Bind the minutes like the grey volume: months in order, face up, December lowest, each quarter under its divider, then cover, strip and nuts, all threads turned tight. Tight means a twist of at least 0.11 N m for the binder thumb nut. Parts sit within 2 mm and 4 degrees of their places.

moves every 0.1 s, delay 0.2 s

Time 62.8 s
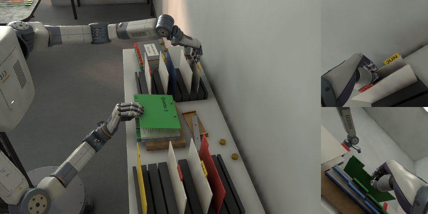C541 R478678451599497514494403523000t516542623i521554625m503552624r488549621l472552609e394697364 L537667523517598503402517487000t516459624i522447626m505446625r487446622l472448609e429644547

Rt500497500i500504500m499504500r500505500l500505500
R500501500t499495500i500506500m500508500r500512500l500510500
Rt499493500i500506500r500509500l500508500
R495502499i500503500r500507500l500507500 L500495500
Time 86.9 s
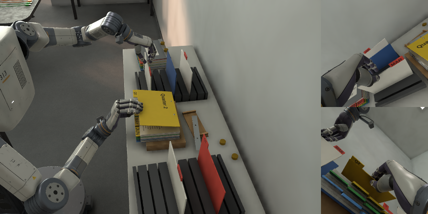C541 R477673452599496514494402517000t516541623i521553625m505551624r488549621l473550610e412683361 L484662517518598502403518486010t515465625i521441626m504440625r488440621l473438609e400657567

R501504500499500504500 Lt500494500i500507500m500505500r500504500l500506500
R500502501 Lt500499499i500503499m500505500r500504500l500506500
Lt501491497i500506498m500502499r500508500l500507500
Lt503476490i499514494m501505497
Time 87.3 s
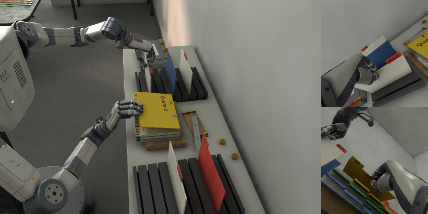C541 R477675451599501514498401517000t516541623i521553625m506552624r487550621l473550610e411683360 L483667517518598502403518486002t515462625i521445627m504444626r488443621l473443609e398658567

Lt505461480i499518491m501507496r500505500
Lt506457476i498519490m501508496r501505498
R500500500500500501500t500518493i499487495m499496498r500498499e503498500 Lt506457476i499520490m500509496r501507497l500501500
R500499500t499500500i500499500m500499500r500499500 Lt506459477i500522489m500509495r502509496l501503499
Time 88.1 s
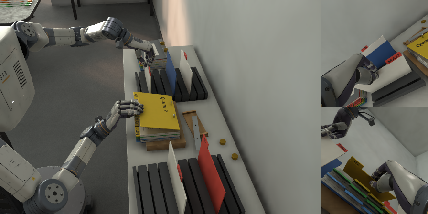C541 R477675452599503514500402517000t516539624i521554626m505552624r487550621l473551609e412683360 L483667517517598503402518487000t514460625i520448626m504447625r487447623l473450610e398658567

R496502499i499504500r500507500l499508500 L500495500
R489504498l500504500 L500486500
R478504497 L500472498
R467502496t500501500 L500460495500500499500
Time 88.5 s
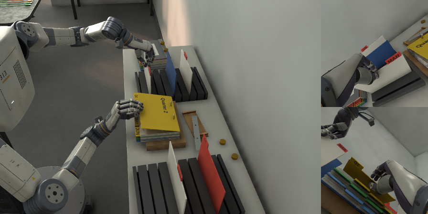C541 R477676452599502514499402518013t515533624i521562626m505560625r487560621l472562609e411683360 L483666517517598503402517487000t514460625i520448626m504447625r487447623l473450610e398658568

R466490495500500504500i500499500 L500452489501502498500
R475473493500501510500e494499487 L500450480502505496500
R493459490499502515500t500502500i500498499r500498500l500498500e503491486 L499450472503507494500i499525487m501508495r501504498
R512456488499501518500t501510497i500494498m500497499e511484488 L499451468503508494500
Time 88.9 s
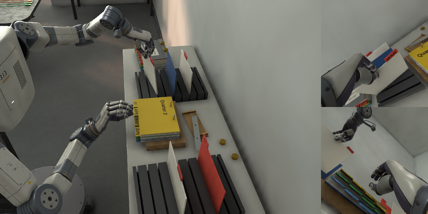C541 R466676450599504514501402518013t515532624i521561626m505560625r487562621l472564609e407686357 L483652516519598503402519488000t516459624i520446626m504448624r488451621l473452609e405654565

R523458482499501519500t500503499i500497499m500499499e515479487 L500455466504508492500
R528461475499501520500t501510497i500494499m500497499e516474483 L501461463504507488500
R529467468498501520500t501514494i500492497m500496498e514469477 L501474462504506485500
R529473462498501520500t502516494i500491497e511465471 L502488463504504482500
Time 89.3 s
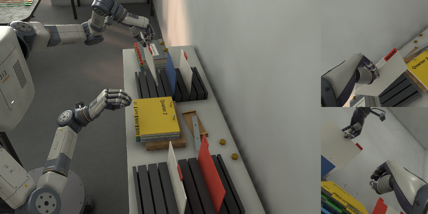C541 R468660445596527512525405518004t516539622i521557624m505559624r487560621l472562609e410680352 L483632504528596504404528499000t516459624i521445626m505448624r488451621l473452609e418648557

R528478457498502519500t499490503i500505501m499503501e506462466 L503501465504502480500
R527482454499502519500t499489505i500505502m499504503e501460464 L504509468503501480500t503462478m500508496r500504498
R527485452499502520500t499490504 L504512469503501480500
R528488451499501520500m500501501 L504514469503501480500
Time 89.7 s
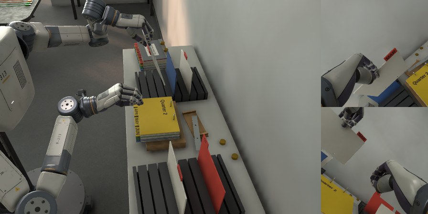C541 R478650430585552509550415519000t516545621i521555624m504556623r487560621l472562609e414667340 L485626489550586507413550507000t517459624i521445626m505448624r488451621l473452609e424648551

R528490451499501520500 L502515469503501479500
R527493452499502520500 L501518470503501479500
R526496454498502520500e493466480 L499521471503501479500
R526499456498501520500 L497525472503501480500e490527489
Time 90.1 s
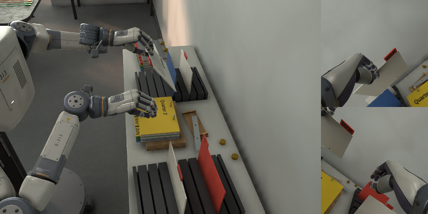C541 R489645410568573507571432518010t515535625i521559626m504560626r487560621l472562609e411651327 L487630476572569509431571510000t516459624i521446626m505448624r488451621l473452609e424657546

R526502458499501520500 L494529473503501480500e487528489
R525506460499502520500 L491534474503501479500e484530489
R525509460499502520500 L488540474503501479500e482531488
R526512461499501520500 L486544475503500479500e482529487
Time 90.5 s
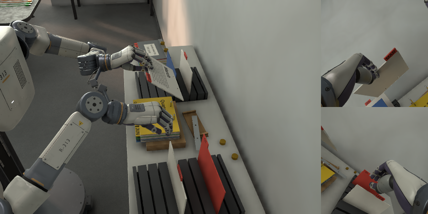C541 R498645392545589505587454518010t515535625i521559626m504560625r487560621l472562609e408639320 L486639465588546510453587514000t516459624i521446626m505448624r488451621l473452609e420668541

R521516468499501516500 L486541477502501481500e485524486
R513519480499501510500 L488532482502501485500e490517489
R505516491 L492519489501500491500t502462478i498526487r501505497
L496507496501500496500
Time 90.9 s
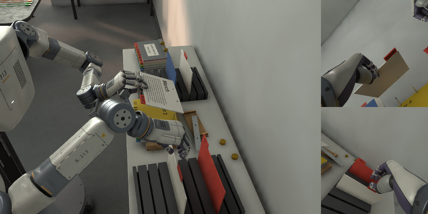C541 R506650376521598503596479516010t515535625i521559626m504560625r487560621l472562609e411635322 L481655455598520510479596517000t516459624i521446626m505448624r488451621l473452609e413680536

R500502500
R500500500500500500500
hold
R500500500
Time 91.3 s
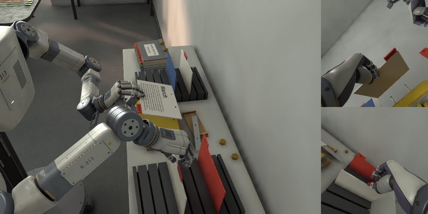C541 R508654374517598503597482516010t515535625i521559626m504560625r487560621l472562609e411636322 L478660452599511510487597518000t516459624i521445626m505448624r488451621l473452609e412682534

hold
hold
L499511501501501495500
L497523501502502491500
L495529501503502490500t501462478m500507497
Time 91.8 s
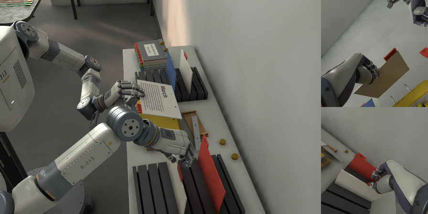C541 R508654374517598503597483516010t515535625i521559626m504560625r487560621l472562609e411636322 L478660452599512510487597518000t516459624i521445626m505448624r488451621l473452609e412682534

L495525501503502491500
L497518501502501494500
R500502500 L499510500
R500510500 L500506500
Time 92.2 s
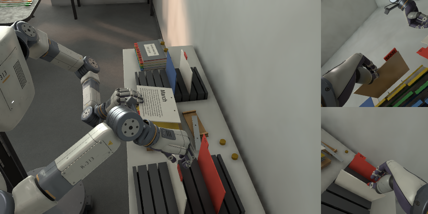C541 R508654374517598503597483516010t515535625i521559626m504560625r487560621l472562609e411636322 L477669452600499507499598521000t516459624i521445626m504448625r488451621l473452609e409684535

R500520500 L500506500
R500525500 L500506501500500501500e501499501
R500524500 L500505500
R500520500 L500504500500500502500
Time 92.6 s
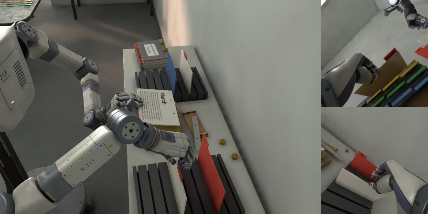C541 R508658374517598503597483516010t515535625i521559626m504560625r487560621l472562609e411637322 L477673453600497507502598522000t516459624i521445626m504448625r488451621l473452609e408685535

R500516499t500506500i500494500m500495500r500496500l500494500 L500504498500500503500
R499509500 L500503499500500504500t500462479
R498503499t500506500i500494500m500494500r500496500l500494500 L501503500499500504500
Rt500501500i500495500m500494500r500496500l501499500 L500502501499500503500
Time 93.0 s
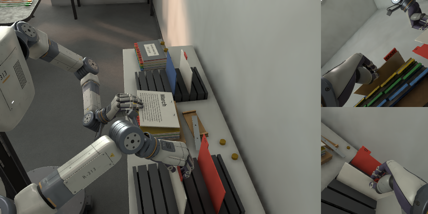C541 R508666374517598503597483516008t515535625i521558626m504559626r487559621l472561610e409641322 L477675452600500507499598522000t516459624i521445626m504448625r488451621l473452609e408685535

Rt502516494i499491497m500496498r500493500l501498499
R500501500t504531485i499484493m501494496l501497499
Rt506542476i498480489m501491494r501495498
Rt506540477r502493497
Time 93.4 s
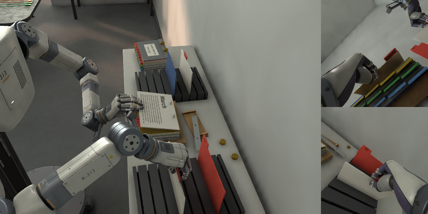C541 R507667374517598503597482516000t515538625i521553626m504553626r487554622l472556610e409641321 L477676453600504507495598521000t516459624i521445626m504447625r488451621l473452609e408685535

Ri496479489m501490495r502492496 Lt499480491i499514494m500504498r501503499
Rr501493497l501497499 L500499500500500501500t500499500i500501500m500501500r500501500
Lt500502500i500498500m500498500r500498500l500498500
L500500500500500500500t500504500i500496500m500496500r500495500l500495500
